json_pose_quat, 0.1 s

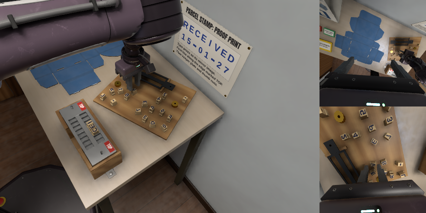R 528 -119 52, 0 0 -100, -100 10 0, 25. L 571 154 395, 0 0 -100, 9 -100 0, 110. Base. Camera 145 -501 635, 51 34 -79, 64 -76 8
{"right": {"position": [0.528, -0.119, 0.052], "rotation": [0.000, -0.671, 0.741, -0.001], "gripper": 0.025}, "left": {"position": [0.571, 0.154, 0.395], "rotation": [0.001, -0.999, -0.044, 0.002], "gripper": 0.110}, "base": [0.000, 0.000, 0.000]}

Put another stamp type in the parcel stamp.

{"right": {"position": [0.528, -0.119, 0.042], "rotation": [0.000, -0.678, 0.735, 0.000]}, "left": {"position": [0.571, 0.154, 0.396]}}
